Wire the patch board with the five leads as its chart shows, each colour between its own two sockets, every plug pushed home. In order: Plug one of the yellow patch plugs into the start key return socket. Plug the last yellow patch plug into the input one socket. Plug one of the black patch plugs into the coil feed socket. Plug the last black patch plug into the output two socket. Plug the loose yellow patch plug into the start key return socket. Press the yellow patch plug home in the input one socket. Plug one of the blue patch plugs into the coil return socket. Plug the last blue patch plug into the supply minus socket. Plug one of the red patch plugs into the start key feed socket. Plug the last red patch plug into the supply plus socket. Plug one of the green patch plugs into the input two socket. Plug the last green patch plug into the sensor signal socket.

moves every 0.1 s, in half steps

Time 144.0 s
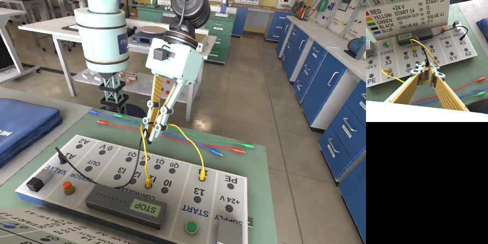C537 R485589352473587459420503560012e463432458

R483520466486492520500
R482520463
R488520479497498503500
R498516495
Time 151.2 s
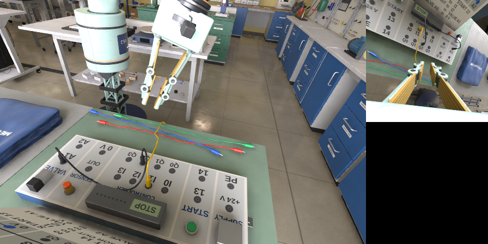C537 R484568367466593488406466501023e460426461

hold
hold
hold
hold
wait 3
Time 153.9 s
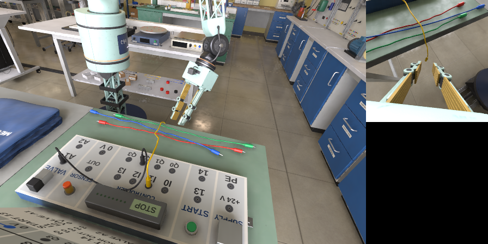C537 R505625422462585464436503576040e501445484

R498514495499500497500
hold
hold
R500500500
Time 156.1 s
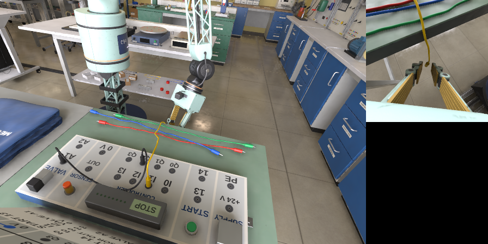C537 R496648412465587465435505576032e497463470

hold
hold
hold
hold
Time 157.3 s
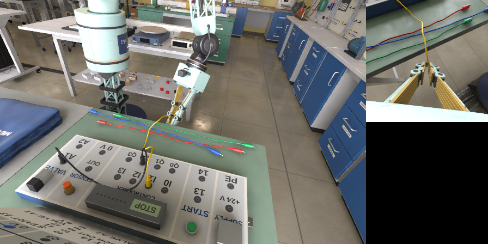C537 R499622415467587463433506574012e493440478

R518392491500490504500
R520394481500488504500
R523400469500486504500
R527406455497484505500
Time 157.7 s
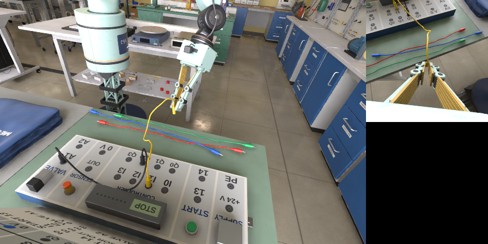C537 R503599411469586460426505568012e487423484

R533420438497484505500
R539434425498482504500
R540450413497482503500
R543464403495480502500
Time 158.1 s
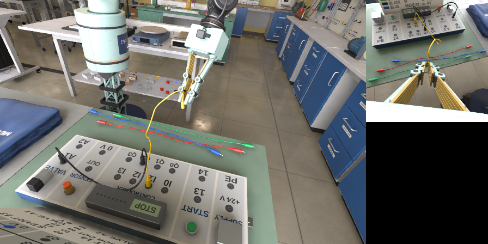C537 R509586399471586457419502559012e483419484

R541482398495480502500
R538496394493480501500
R535506395491480500500
R532510392491480500500
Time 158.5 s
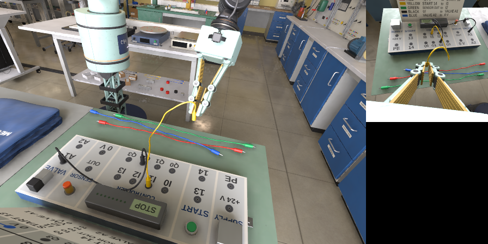C537 R519582374475585453412500547012e483428476

R528518392491478500500
R524524392494478499500
R515528392492476498500
R508530391491474500500
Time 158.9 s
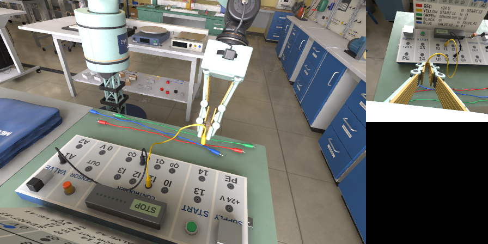C537 R524586355479584449407499536012e481442466

R501530403491480500500
R495526425
R492520455495496497500
R496516480
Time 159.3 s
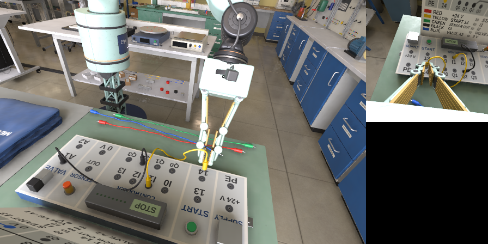C537 R523592336484583446403499526012e478454458

R500516496496498498500
R500514500
hold
R500502500
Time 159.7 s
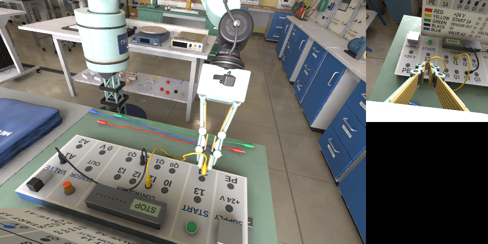C537 R523595335486582444403500525012e479455458

hold
R500502500
hold
hold
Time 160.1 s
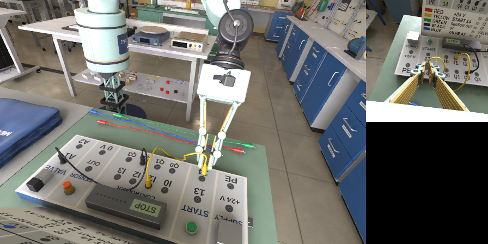C537 R523595335486582444403500525012e479455457

R499504497504500506500
R498506499508500510500
R500510500507500508500
R502510501
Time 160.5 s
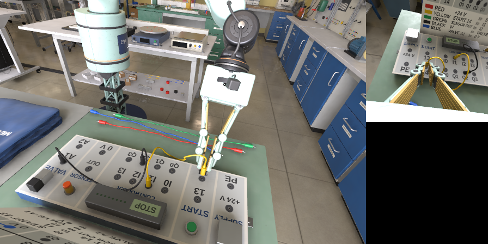C537 R523596335481584448403494525012e480459457

R502514501
R500516500
R500518500
R500524500
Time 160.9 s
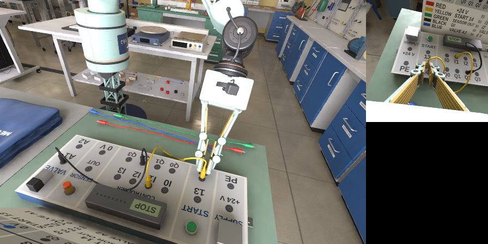C537 R523599335482583447403494525012e480461456

R500528500
R500526500
R497524501
hold
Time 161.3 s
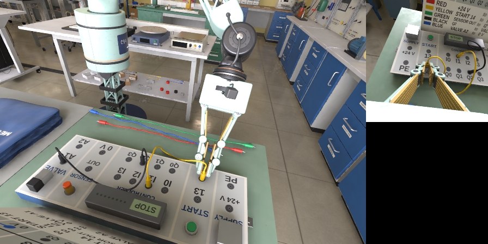C537 R523602335482582446403495525012e481463456

hold
hold
hold
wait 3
R497510501
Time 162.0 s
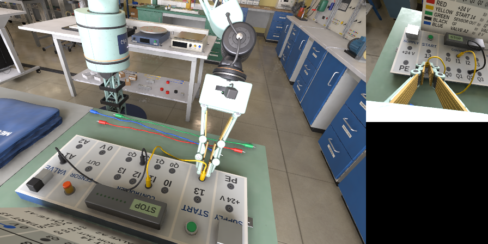C537 R523602335482583447403495525011e481463456

R497504501504500500512
hold
hold
R500500500
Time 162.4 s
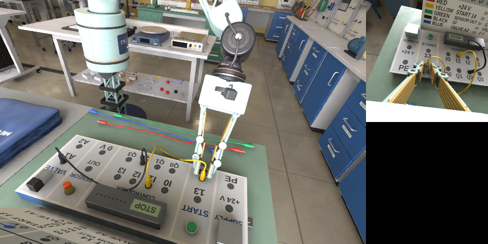C537 R523602335482583448403494525024e480463456

R501496503
R503480508
R505460518
R506428529
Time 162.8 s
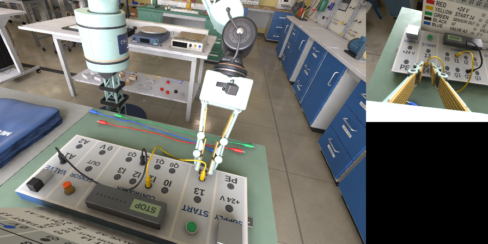C537 R524598337482583448403495524024e480459457

R507410538500504500500
R499406535500518500500
R489418528500532500500
R482438516499538502500
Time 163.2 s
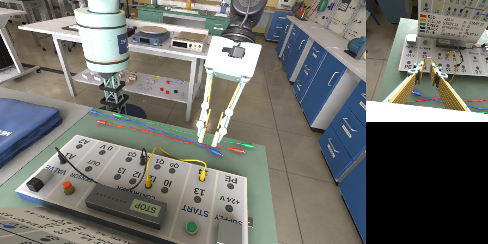C537 R524579344478583448406497535024e480444464

R475454506499540502500
R468474494499542502500
R457490483499542502500
R453506474497540501500
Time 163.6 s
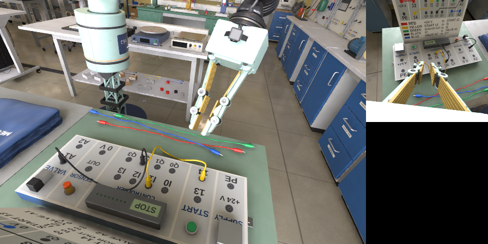C537 R518572344466583455418498558024e481448462

R449520468496540500500
R444536463495540502500
R443548461497538503500
R452550465497526503500
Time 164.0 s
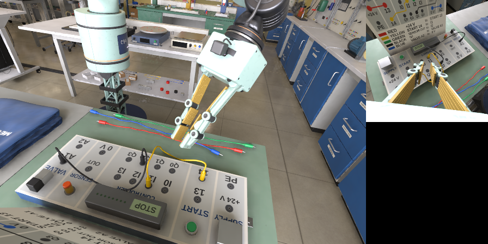C537 R507577337455582466439499579024e479468453

R462546473497514503500
R476530485
R487522490
R494508495
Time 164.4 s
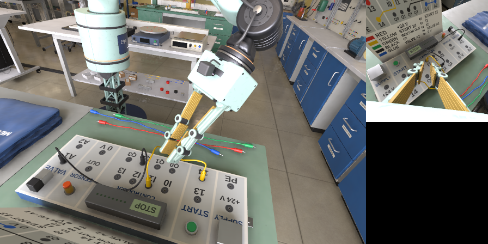C537 R500585332451582470447500585024e477478450

R496506498
hold
R500500500
hold
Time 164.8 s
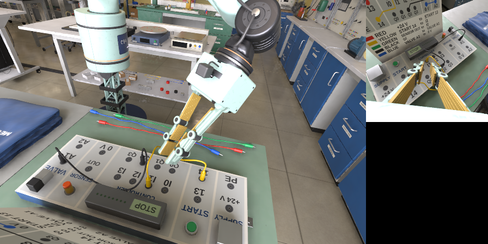C537 R500586332451581469446500584024e477477450

hold
R484526491
R468552479
R460566473501500498500
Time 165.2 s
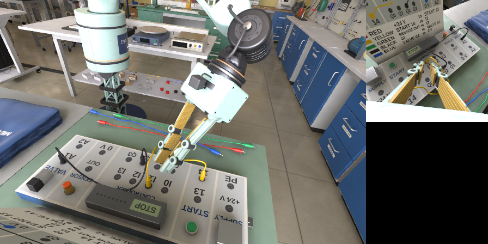C537 R497591330451581469447500584024e476482448

R463558474
R474540484
R485528489
R492512494
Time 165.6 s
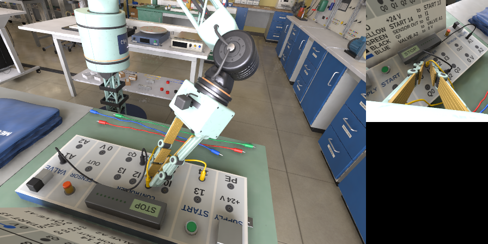C537 R490601326451582469447500585024e472489444

hold
hold
hold
hold
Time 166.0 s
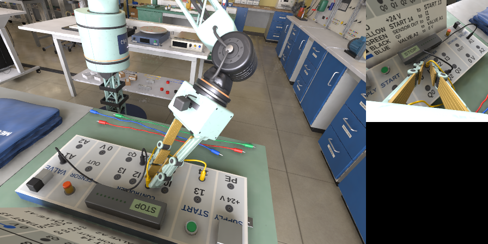C537 R490601326451582469446500584024e472488444

R500500500500500500476
R500500500
hold
hold
hold
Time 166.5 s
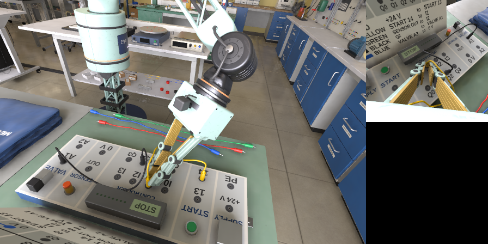C537 R490601326451582469446500584012e472488444

hold
hold
R500506500
R500512500
R500518500
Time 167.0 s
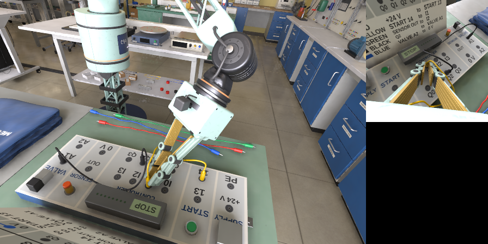C537 R490602326451582469447500584012e472489444

R500524500
R500524500
hold
hold
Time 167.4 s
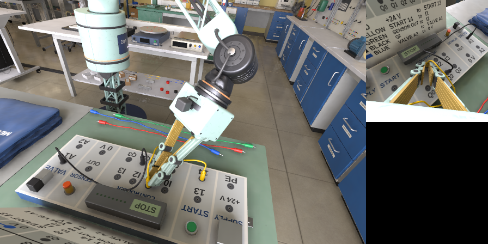C537 R490602326450581468447500585012e473491445

R498514499
R498506499502500496512
R498504499
R500504500
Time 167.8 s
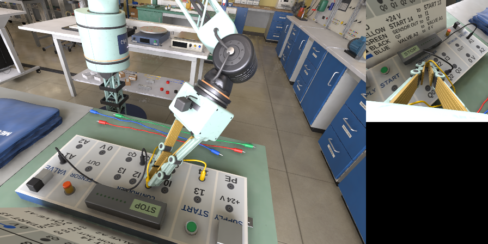C537 R490602326451581469447500585014e473489444

hold
R502496501
R510482507
R522464515
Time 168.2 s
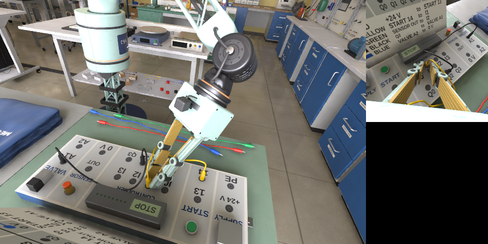C537 R491601326451582469447500585024e473488445

R539440525
R549422532502498501500
R549418536510492502500
R542426533517486501500
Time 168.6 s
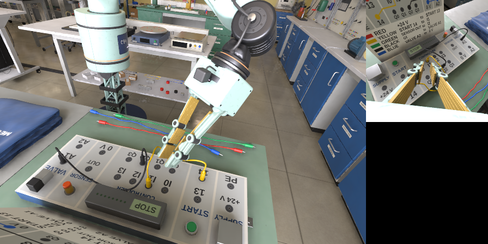C537 R500586333452582468444499583024e477476450

R529446527525482503500
R520454523530478503500
R515464520531476504500
R508464521531476504500
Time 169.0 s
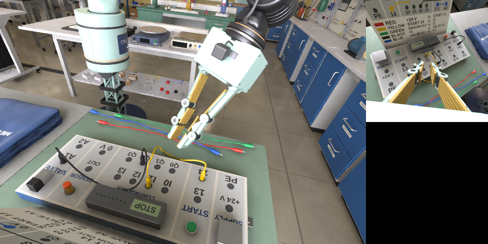C537 R505575338455586477431483570024e477473451

R505470522531476504500
R498474523529476504500
R493476525529476504500
R487478527531476504500
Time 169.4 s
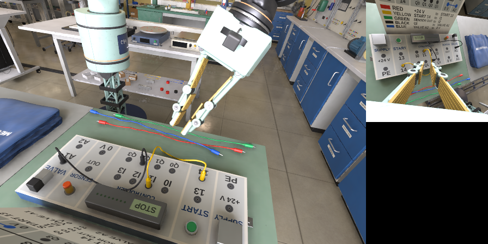C537 R506568343456589486420469551024e476473450

R480484528531476504500
R475486530531476505500
R469486534531476505500
R466494535531476504500
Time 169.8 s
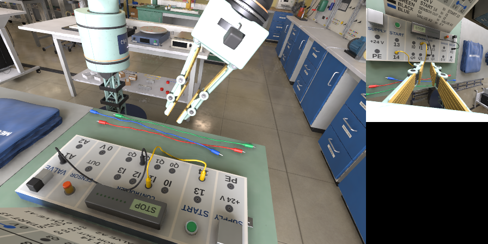C537 R501565349456590497413458526024e474472449

R460496539531478504500
R457498540531478505500
R452504542531476505500
R447506544531476504500
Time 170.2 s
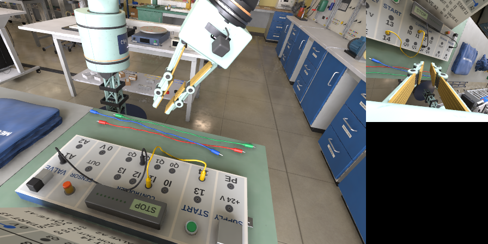C537 R492565357453588508412452500024e470465448

R443506546530476503500
R441512547531476504500
R442512550531476505500
R439518551531476505500
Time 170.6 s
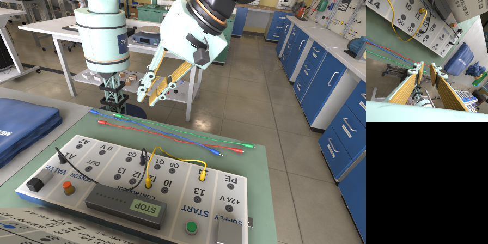C537 R480567368448584516416453473024e466455449

R436518552531476504500
R434522553531476504500
R435526554531476504500
R439526556529476504500
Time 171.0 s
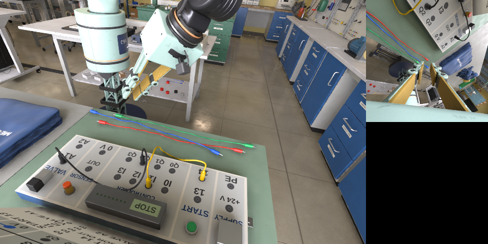C537 R466571379442578524424460448024e462449449

R440530554529476504500
R440532554531476505500
R446534550531476504500
R450536547529476504500
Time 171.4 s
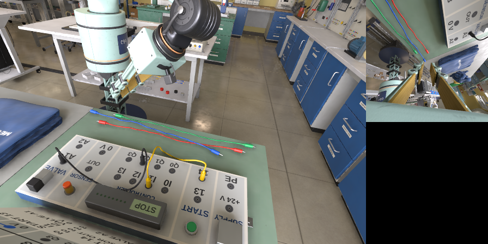C537 R455577389436572527435470430024e461447449

R455538545529476504500
R461542541529476504500
R467546533529476504500
R473546529529476504500
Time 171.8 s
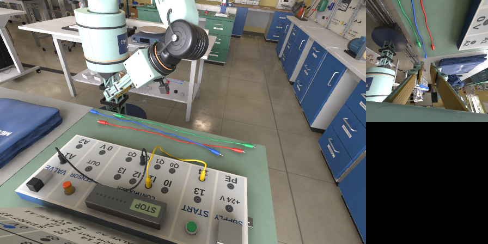C537 R445587399429563529453487413024e462452448

R482542520525478503500
R490536513519484502500
R495530506510490502500
R497524503
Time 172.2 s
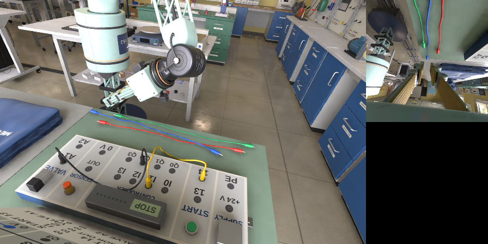C537 R442594402424558529464499407024e465459447

R499514502
R500506500501500498500
R500502500
hold
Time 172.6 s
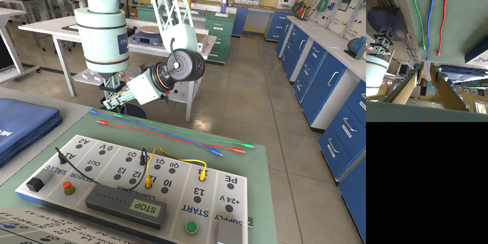C537 R442597403424558529465500406024e466461446

hold
hold
R481506507
R462512515
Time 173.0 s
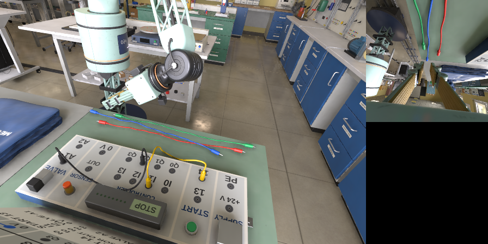C537 R439598404424558529465500406024e465461446

R444516520
R438522524
R433530526
R438534524
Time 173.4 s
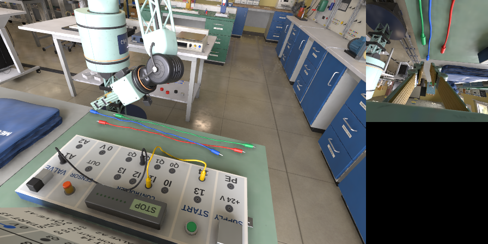C537 R425604409424558529465500406024e459458444

R458534516500500500500
R477534507
R491532505
R497528501
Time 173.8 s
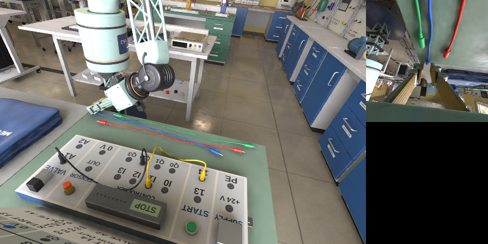C537 R420611411423557529464500407024e457461441

R501518498
R500510500
hold
hold
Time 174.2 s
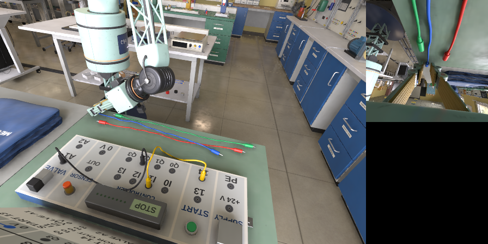C537 R421612411423557529465500406024e457463441

R503500499
R504500500
R504502500498498499500
hold
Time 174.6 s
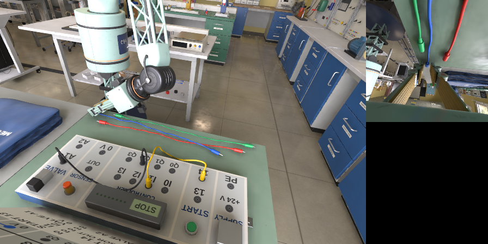C537 R421612411423558528465499406024e457463441

R500504500500500500490
R501504498500502500477
hold
hold
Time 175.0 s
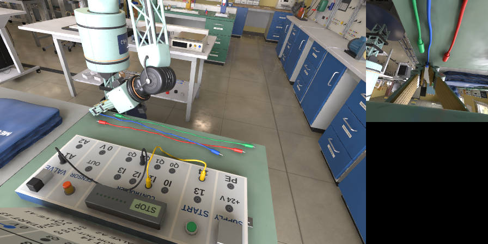C537 R421612411423557529465500406012e458463441

hold
hold
R498494499
R500478500
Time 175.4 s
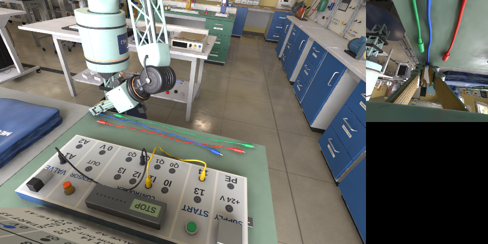C537 R421612410423558528465499406012e458463441

R502456496496502498500
R504438491492508498500
R506434487484514497500
R506440483478520494500
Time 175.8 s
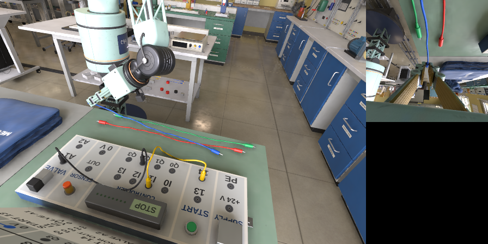C537 R422601409426561528460493408012e455451444

R507450481477524494500
R508458477475526493500
R511464476474526495500
R512468475472524494500
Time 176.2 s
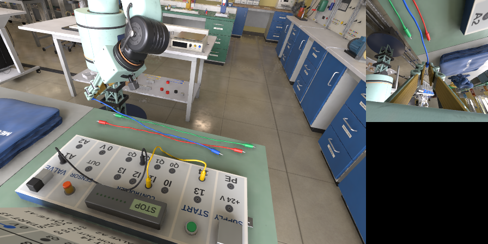C537 R424590404435571527442477422012e449439447

R513474473472524494500
R513476471472524494500
R514482469473524492500
R513486471471522491500
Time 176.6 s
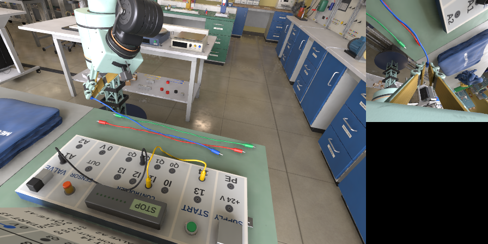C537 R427585397443579523428465440012e444431449

R513488471470522493500
R514490469470522493500
R515492467471524491500
R514494469471524491500
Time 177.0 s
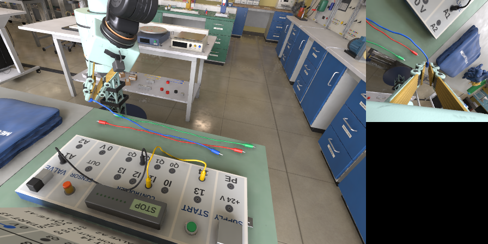C537 R430583391450585515417458463012e441425451

R512498468471522491500
R512500468472522494500
R512500470472522494500
R512502470470524493500
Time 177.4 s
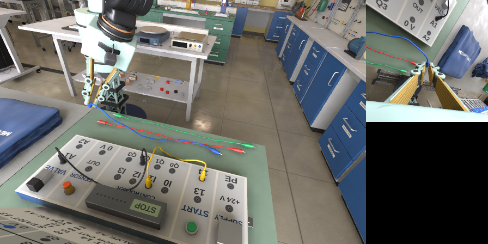C537 R433584384456590505411457487012e439421453

R509504471470522493500
R509506471470522493500
R509504471470522493500
R506504472470522493500
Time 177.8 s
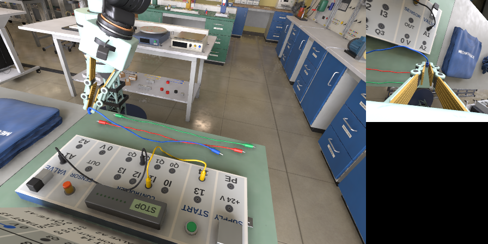C537 R435585377460591493409461513012e439418454

R504506473470522493500
R504508473470522493500
R503508475470522493500
R502510477470522493500
